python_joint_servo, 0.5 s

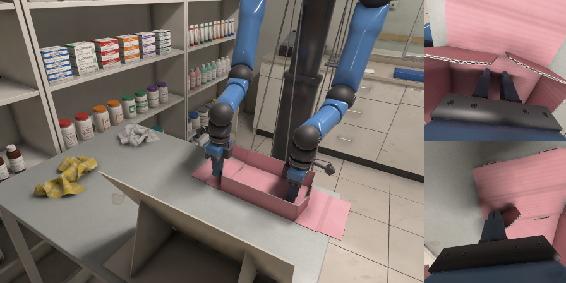R joints -14 19 72 0 -90 -74, 538 -98 861, 1 1 -100, -100 4 -1, 1. L joints -8 8 82 0 -90 -82, 482 160 835, 0 0 -100, 100 0 0, 26. Torso joints 781. Base. Camera 1242 257 1439, -76 -41 -50, -50 87 4
right.servo_j([-0.249, 0.337, 1.251, 0.004, -1.579, -1.285])
right.gripper.move(0.001)
left.servo_j([-0.134, 0.148, 1.430, 0.002, -1.578, -1.435])
left.gripper.move(0.026)
torso.move(0.781)
base.move(0.000, 0.000, 0.000)

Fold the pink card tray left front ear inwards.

right.servo_j([-0.342, 0.344, 1.227, 0.000, -1.576, -1.192])
right.gripper.move(0.006)
left.servo_j([-0.131, 0.152, 1.395, 0.003, -1.548, -1.439])
left.gripper.move(0.025)
torso.move(0.780)
